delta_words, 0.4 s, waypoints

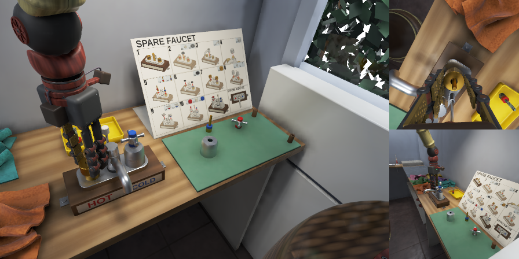R -199 384 352, 0 100 1, -92 -1 39, 40. Camera 1350, 5 62 78, 100 -9 0

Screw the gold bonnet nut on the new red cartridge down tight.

R right 1 cw 33 close 7
